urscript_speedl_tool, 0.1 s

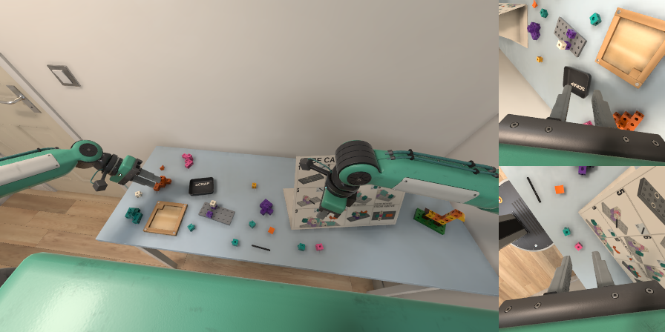R 214 483 238, 0 100 0, 44 0 90, 32. L -350 545 378, 65 76 6, -76 65 -6, 32. Base. Head 6 50. Camera 1488, 0 77 64, 100 0 0

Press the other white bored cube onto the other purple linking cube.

speedl(in_tool([0.000, 0.000, 0.000, 0.00, 0.00, 0.00]), a=5) # right
rq_move(181) # right
speedl(in_tool([-0.047, 0.096, -0.065, 0.05, -0.18, -1.35]), a=5) # left
rq_move(180) # left
set_base([0.000, 0.000, 0.00])
set_head([0.00, 0.00])
